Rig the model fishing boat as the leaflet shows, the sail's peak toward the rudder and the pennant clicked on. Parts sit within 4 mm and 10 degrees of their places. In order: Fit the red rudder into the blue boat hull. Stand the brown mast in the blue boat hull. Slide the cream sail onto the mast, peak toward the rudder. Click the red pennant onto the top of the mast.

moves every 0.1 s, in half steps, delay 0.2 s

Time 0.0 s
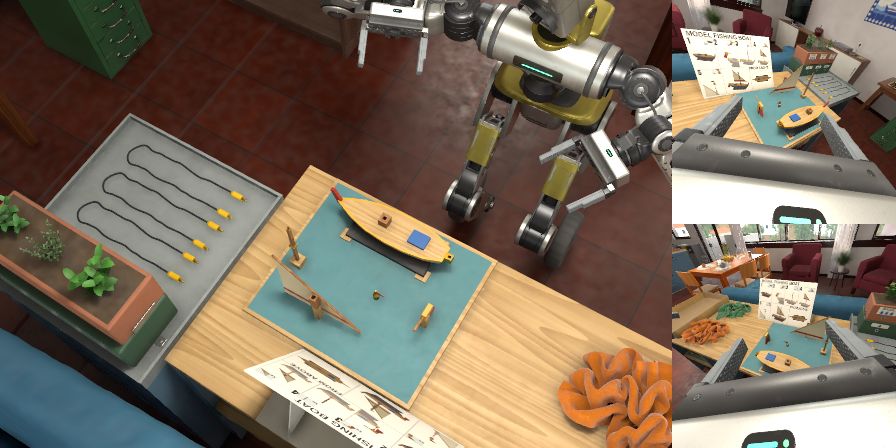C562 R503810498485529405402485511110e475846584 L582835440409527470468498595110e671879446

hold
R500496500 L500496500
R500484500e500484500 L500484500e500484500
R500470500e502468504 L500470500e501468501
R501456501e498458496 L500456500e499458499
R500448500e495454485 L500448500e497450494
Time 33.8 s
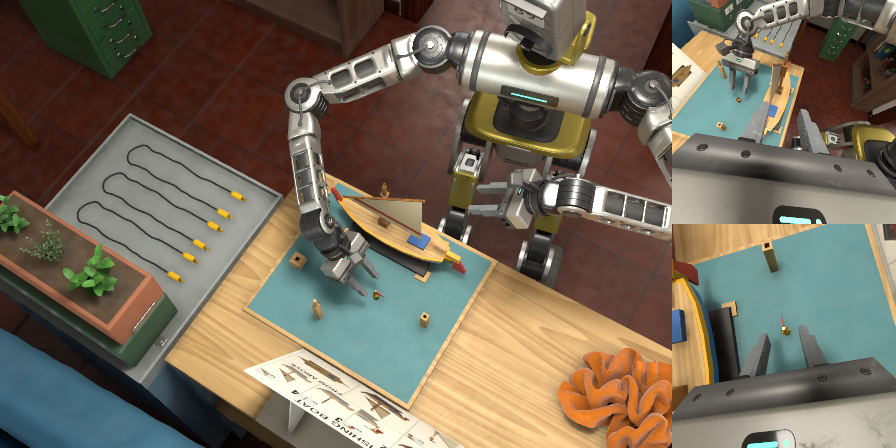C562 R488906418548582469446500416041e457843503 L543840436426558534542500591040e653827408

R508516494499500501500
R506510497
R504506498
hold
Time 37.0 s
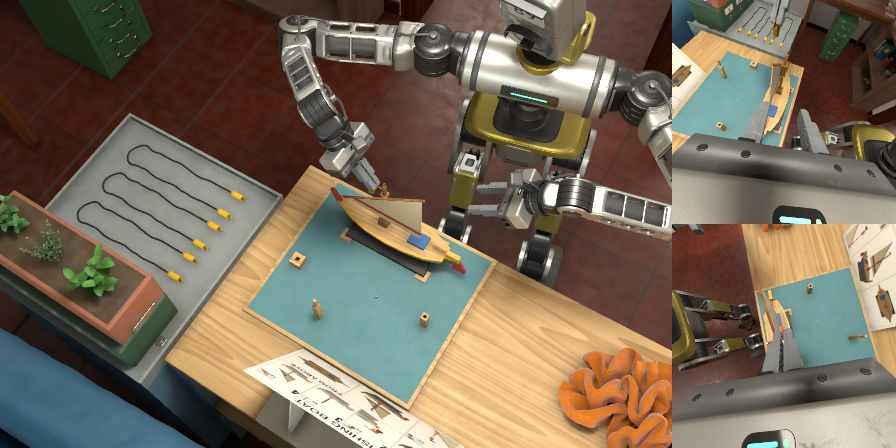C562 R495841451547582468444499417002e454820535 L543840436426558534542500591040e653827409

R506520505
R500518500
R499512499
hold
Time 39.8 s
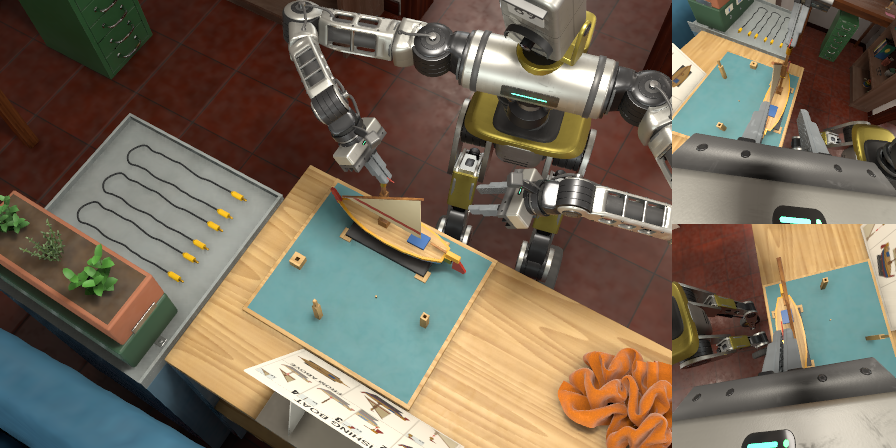C562 R499849456548582468446499416002e455819541 L543840436426558534542500591040e653827408

R499528501
R500530503
R499530501
hold
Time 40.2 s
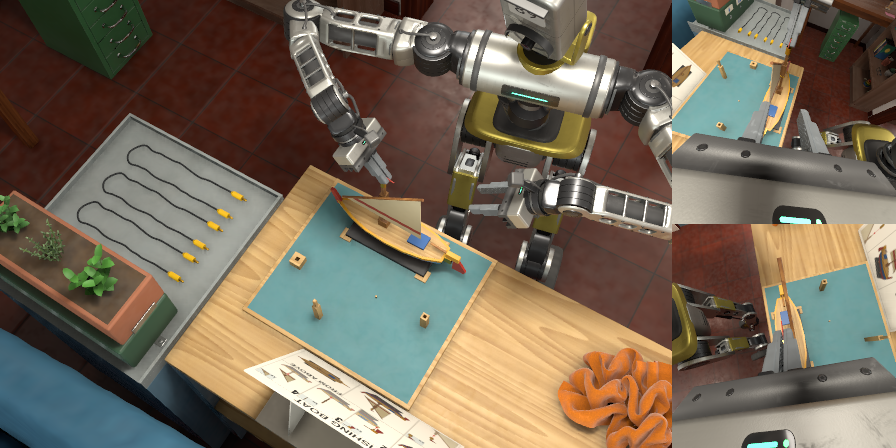C562 R499849456549581468446499416002e456819542 L543840436426558534542500591040e653827409

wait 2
R500522500
R500514500
R500504500
R500496500
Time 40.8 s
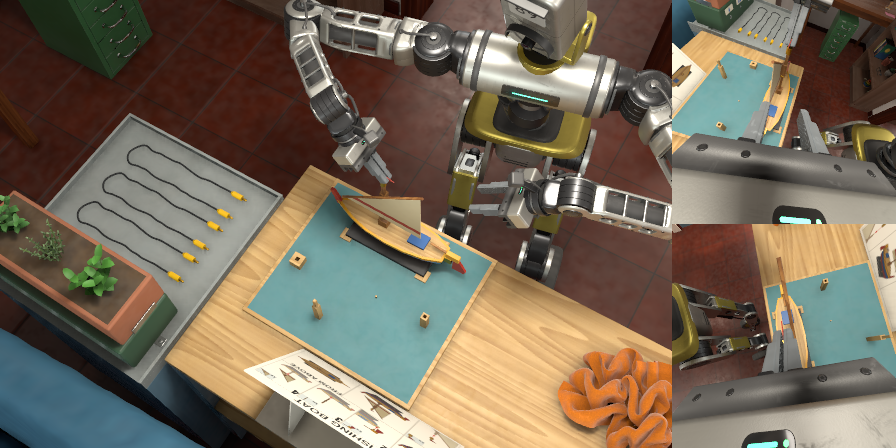C562 R499849456549581468446500416002e456819542 L543840436426558534542500591040e653827409

R500492500
R500492500
hold
R500498500
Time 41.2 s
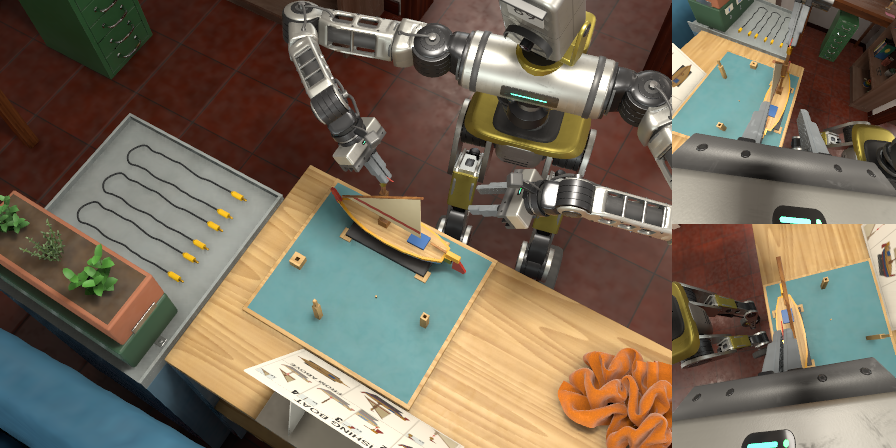C562 R499848456548582469446500416002e455820541 L543840436426558534542500591040e653827408

hold
hold
R500506500
R500512500
R500510500500494500500
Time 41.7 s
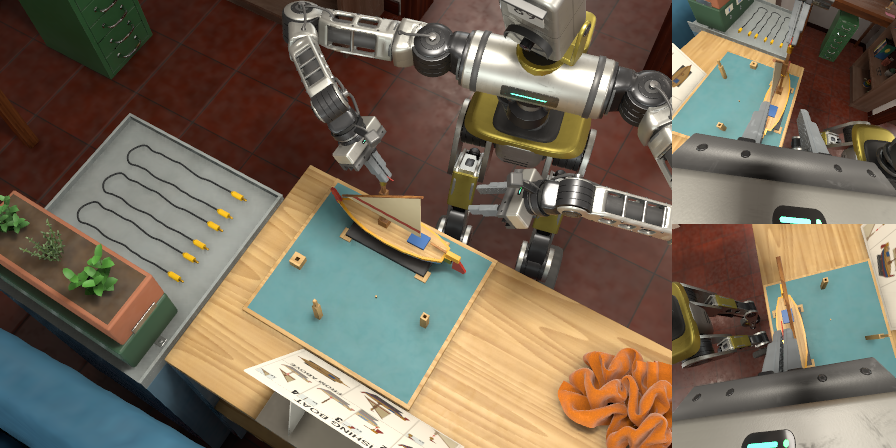C562 R499848456548582469446500416002e455819541 L543840436426558534542500591040e653827408

R500504500500490500500
R500504500500490500500
R500504500500490500500
hold
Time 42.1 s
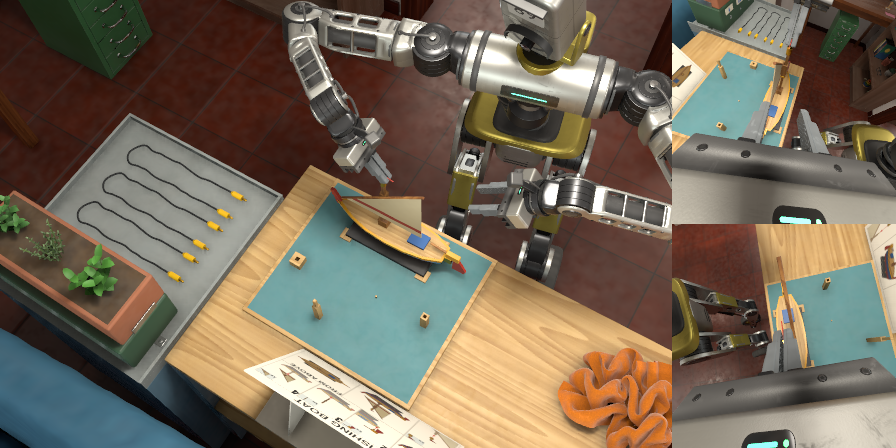C562 R499849456549582471450500413002e455820540 L543840436426558534542500591040e653827408

hold
R500500500
hold
hold
hold
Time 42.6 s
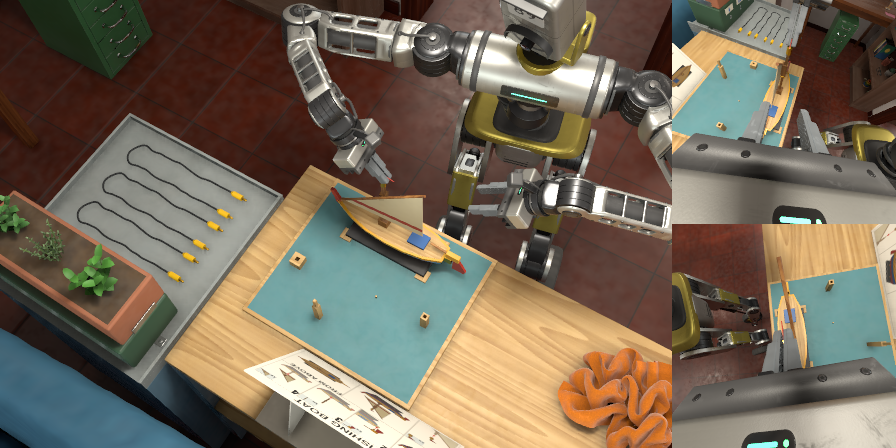C562 R499849456551582473453500412002e455820539 L543840436426558534542500591040e653827408

R500500500500500500538
hold
hold
hold
R500500500500500500520
